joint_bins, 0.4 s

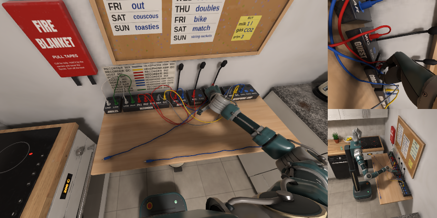R joints 24 55 -36 100 1 -53 25, 613 -382 984, 33 -58 -74, 94 25 23, 0, tips 13 36 125, 16 57 126, 7 45 63, -10 43 56, -22 42 51. Torso joints 813. Base. Head -7 52. Camera 128 -14 1528, 62 -7 -78, -12 -99 0

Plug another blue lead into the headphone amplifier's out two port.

127 125 127 124 124 131 129 0 128 126 129 128 130 129 128 127 131 128 127 130 129 127 130 128 128 128 128 128 128
